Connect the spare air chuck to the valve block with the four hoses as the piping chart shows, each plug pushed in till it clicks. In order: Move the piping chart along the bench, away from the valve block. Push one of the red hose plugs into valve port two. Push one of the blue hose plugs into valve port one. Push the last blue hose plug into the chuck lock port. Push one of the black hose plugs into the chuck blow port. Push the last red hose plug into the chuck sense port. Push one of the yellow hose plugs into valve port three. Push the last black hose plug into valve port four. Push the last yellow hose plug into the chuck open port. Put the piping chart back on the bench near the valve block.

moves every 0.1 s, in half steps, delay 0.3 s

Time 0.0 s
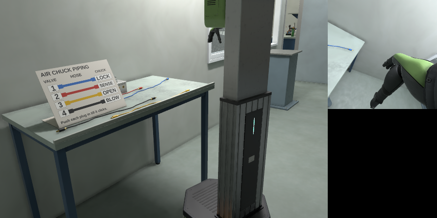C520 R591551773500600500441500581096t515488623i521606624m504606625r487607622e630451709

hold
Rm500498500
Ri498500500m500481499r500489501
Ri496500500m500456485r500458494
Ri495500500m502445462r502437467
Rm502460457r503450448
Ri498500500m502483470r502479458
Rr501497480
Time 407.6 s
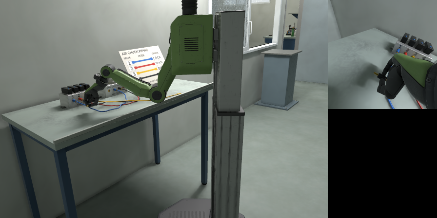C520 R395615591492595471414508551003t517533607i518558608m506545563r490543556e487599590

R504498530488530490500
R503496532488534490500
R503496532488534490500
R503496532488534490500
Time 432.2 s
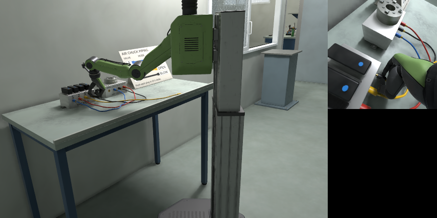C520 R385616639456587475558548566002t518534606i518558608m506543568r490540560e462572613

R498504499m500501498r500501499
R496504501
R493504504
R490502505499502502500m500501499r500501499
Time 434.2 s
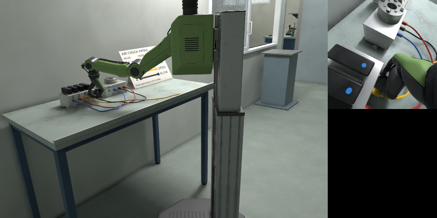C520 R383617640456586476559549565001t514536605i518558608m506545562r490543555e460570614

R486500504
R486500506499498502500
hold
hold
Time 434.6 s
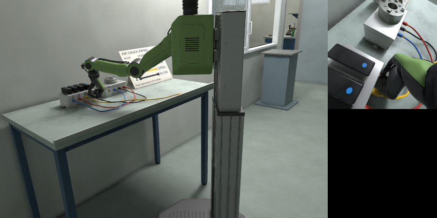C520 R383617640456586475559549565001t514536605i518558608m506545562r490543555e460569614

R483500508
hold
R481500509
R478500510
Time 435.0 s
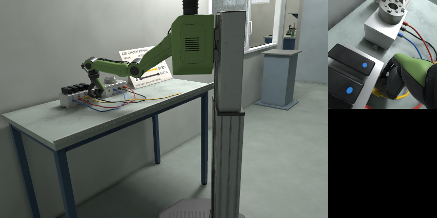C520 R383617640456586475558549565001t514536605i518558608m506545562r490543555e459569614

hold
hold
R479500508499498502500
R477498506
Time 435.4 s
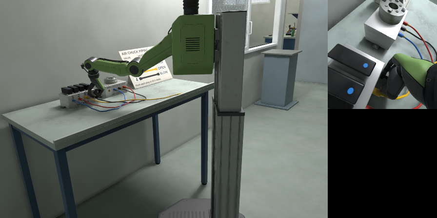C520 R383617640456586474559549565000t513536604i518558608m506545562r490543555e459568614

R476498505
R476498505499498504500
hold
hold
R477496506
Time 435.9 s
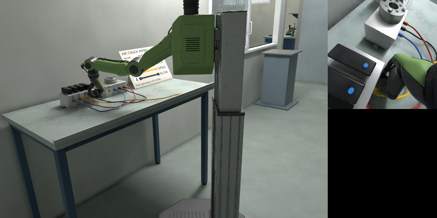C520 R383617640456586474559549564000t513536604i518559608m506545562r490543555e458567613

R479496507
R481496509
R481494509
R481494509499498502500
hold
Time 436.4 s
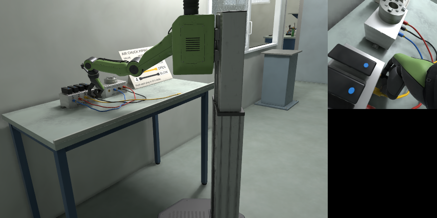C520 R383617640456586474559549564000t513537604i518559608m506545562r490543555e458567613

hold
R483496510
R485496510501496502500
R486498513
R488500513
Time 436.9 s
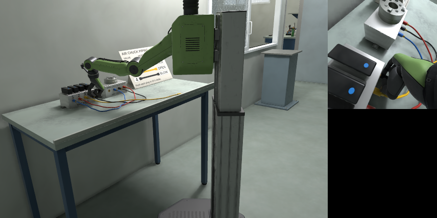C520 R383617640456586474559549564000t513537604i518559608m506545562r490543555e458567613

hold
hold
R488500513
R487502515
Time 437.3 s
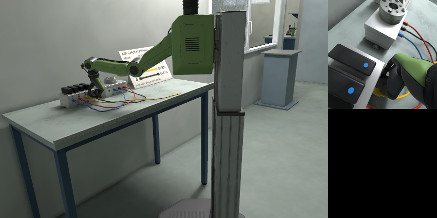C520 R383617640456586475559549565000t513537604i518559608m506545562r490543555e459568614

R487504515
R487506515
hold
hold
R485506515
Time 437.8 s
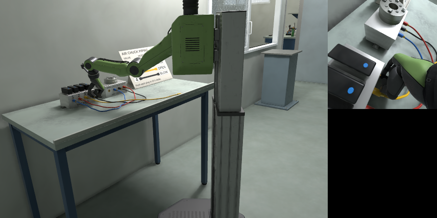C520 R383617640456586475558549565000t513536604i518559608m506545562r490543555e459568614

R484506512
R483506510
R481506509
hold
hold
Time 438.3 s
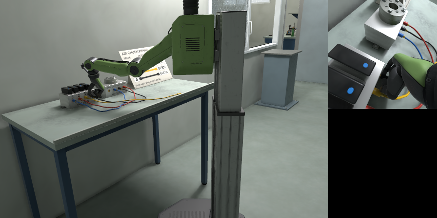C520 R383617640456586475558549565000t513536604i518558608m506545562r490543555e459568614

R479504508
R477502506498498501500
R476500504
R474498503
R475498501499498504500
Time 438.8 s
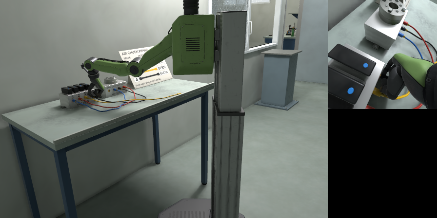C520 R383617640456586475558549565000t513537604i518559607m506545562r490543555e459568614

hold
hold
R488500505501496502500
R498502506502496501500
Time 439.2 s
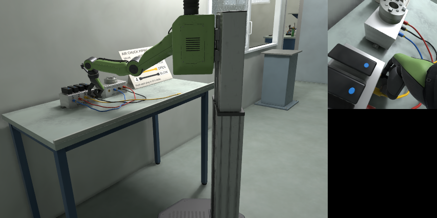C520 R382617640456586474559549564000t513537604i518559607m506545562r490543555e458567613

R500504506
hold
R496504507500498500500
hold
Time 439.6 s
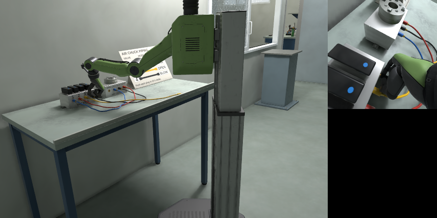C520 R383617640456586475558549565000t514537604i518559607m506545562r490543555e459569613

Rt505515492i504483490
Rt501505497i501493497
R494504505499500498500t500499500i500501500
R498504501t500498500i500502500
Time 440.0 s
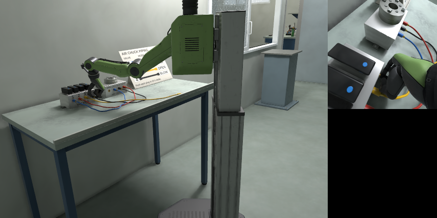C520 R383617640456586475558549565000t514536604i518559607m506545562r490543555e460569613

R503504497500500500500t501497500i500503500
R509502492t501496500i500503500
R511500491t502495501i499504500m500499505r500498505
Rt503495502m500498507r500499505
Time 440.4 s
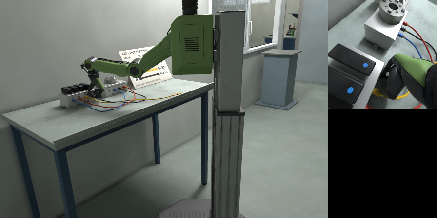C520 R383617640457586475559548565004t513534604i518561608m506545562r490543555e460569614

R501498496500498500500t504496502m500499508r500499506
Rt502499501m500500506r500499506
R500498500500500500500t501501500m500500505
Rm500500502r500499503
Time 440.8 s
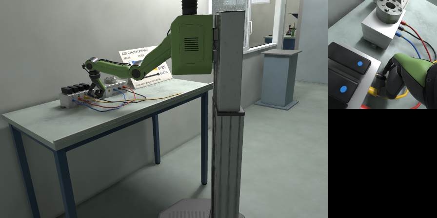C520 R385617639457587475559548565011t516528606i517565608m506543568r490542560e462572613

Rt500501500m500500502
hold
hold
R501498498
R503496497t500504500i501496500
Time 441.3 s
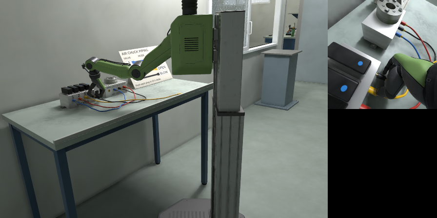C520 R385617639457587475558548566011t518529606i517565608m506543574r490540566e462572613

Rt500505500i501495500
Ri501495500
Ri500495500
Rt500499500i500495500
Rt500501498i500496498
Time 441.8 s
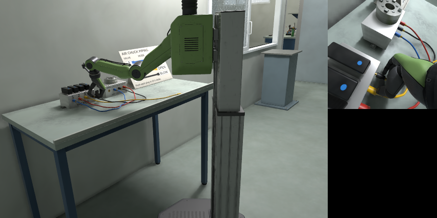C520 R385616639457587475558548566006t518532606i518562608m506543574r490540566e462573613

Rt501511494i502489493m500500497r500501498
Rt502519489i504483488r500500497
Rt502521488i504481487m500500497r500500497
Rt503522487i505479486m500500497r500500497
